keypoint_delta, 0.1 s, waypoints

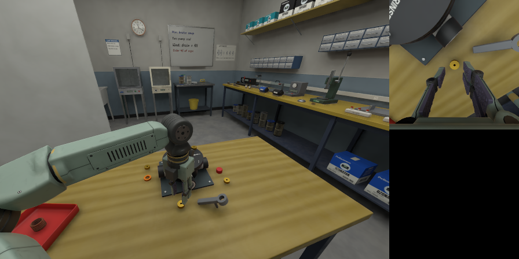R -50 399 333, 0 100 0, 88 0 -47, 39. Base. Camera 468, 0 43 90, 100 0 0

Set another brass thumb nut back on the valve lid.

R499518499500500496504499505 B500499500
